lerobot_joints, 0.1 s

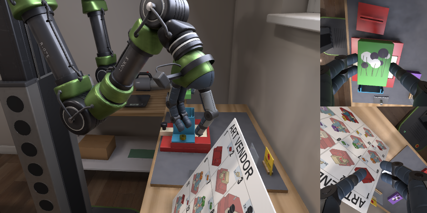R joints 16 13 129 -17 -104 -164, 483 -360 279, 0 -1 -100, -75 67 0, 23, tips 0 -21 145, 12 19 146, -12 19 146. L joints -20 -1 129 -12 -89 -165, 457 116 193, 0 -1 -100, 100 -2 0, 49, tips 0 33 145, 12 -33 146, -12 -33 147. Torso joints 730. Base. Camera 480 -793 506, -13 91 -39, 99 12 -5
{"right_j1.pos": 16.1, "right_j2.pos": 12.8, "right_j3.pos": 128.9, "right_j4.pos": -16.8, "right_j5.pos": -104.0, "right_j6.pos": -164.0, "right_grip.pos": 18, "right_thumb_x.pos": 0.0, "right_thumb_y.pos": -20.7, "right_thumb_z.pos": 145.4, "right_index_x.pos": 11.5, "right_index_y.pos": 19.2, "right_index_z.pos": 146.5, "right_middle_x.pos": -11.5, "right_middle_y.pos": 19.4, "right_middle_z.pos": 146.5, "left_j1.pos": -20.0, "left_j2.pos": -1.1, "left_j3.pos": 129.2, "left_j4.pos": -11.7, "left_j5.pos": -89.5, "left_j6.pos": -165.3, "left_grip.pos": 39, "left_thumb_x.pos": 0.0, "left_thumb_y.pos": 33.5, "left_thumb_z.pos": 145.1, "left_index_x.pos": 11.5, "left_index_y.pos": -32.7, "left_index_z.pos": 146.3, "left_middle_x.pos": -11.5, "left_middle_y.pos": -32.6, "left_middle_z.pos": 146.5, "t1.pos": 730.2, "forward.pos": 0.0, "left.pos": 0.0, "turn_left.pos": 0.0}

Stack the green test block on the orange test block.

{"right_j1.pos": 16.5, "right_j2.pos": 12.8, "right_j3.pos": 128.7, "right_j4.pos": -16.4, "right_j5.pos": -103.9, "right_j6.pos": -164.1, "right_grip.pos": 18, "right_thumb_x.pos": 0.0, "right_thumb_y.pos": -20.6, "right_thumb_z.pos": 145.5, "right_index_x.pos": 11.5, "right_index_y.pos": 19.6, "right_index_z.pos": 146.6, "right_middle_x.pos": -11.5, "right_middle_y.pos": 19.6, "right_middle_z.pos": 146.6, "left_j1.pos": -20.6, "left_j2.pos": -0.9, "left_j3.pos": 129.0, "left_j4.pos": -12.3, "left_j5.pos": -89.9, "left_j6.pos": -165.1, "left_grip.pos": 27, "left_thumb_x.pos": 0.0, "left_thumb_y.pos": 22.3, "left_thumb_z.pos": 143.0, "left_index_x.pos": 11.5, "left_index_y.pos": -23.8, "left_index_z.pos": 144.5, "left_middle_x.pos": -11.5, "left_middle_y.pos": -22.6, "left_middle_z.pos": 144.5, "t1.pos": 730.2, "forward.pos": -0.8, "left.pos": -39.9, "turn_left.pos": 0.0}
